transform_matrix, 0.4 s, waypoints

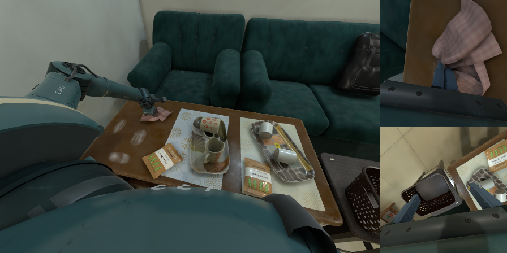R 423 -402 844, 0 0 -100, 0 100 0, 110. L 526 564 520, 42 28 -87, -76 -42 -50, 3. Base. Head 32 49. Camera 95 40 1099, 56 35 -75, 52 -85 0
right matrix: -1.000 0.000 0.001 0.423 0.000 1.000 0.001 -0.402 -0.001 0.001 -1.000 0.844; gripper: 0.110
left matrix: 0.500 -0.760 0.416 0.526 -0.865 -0.416 0.280 0.564 -0.040 -0.500 -0.865 0.520; gripper: 0.003
base: 0.000 0.000 0.000
head: 0.550 0.849

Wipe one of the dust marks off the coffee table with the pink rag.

right matrix: -1.000 0.000 0.000 0.424 0.000 1.000 0.000 -0.401 0.000 0.000 -1.000 0.844
left matrix: 0.506 -0.709 0.492 0.548 -0.861 -0.374 0.345 0.613 -0.060 -0.598 -0.799 0.516; gripper: 0.000
